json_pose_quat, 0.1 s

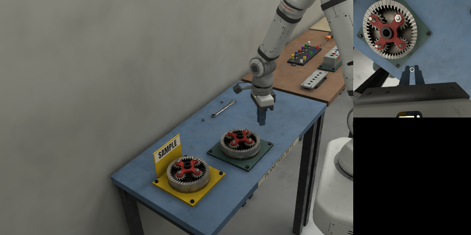R 405 -175 81, -1 0 -100, 56 -83 0, 12. Base. Camera 143 881 814, 42 -73 -54, -89 -44 -11
{"arm": {"position": [0.405, -0.175, 0.081], "rotation": [0.001, -0.957, -0.290, 0.003], "gripper": 0.012}, "base": [0.000, 0.000, 0.000]}

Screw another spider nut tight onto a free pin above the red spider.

{"arm": {"position": [0.418, -0.142, 0.096], "rotation": [0.001, -0.886, -0.464, 0.004], "gripper": 0.007}}
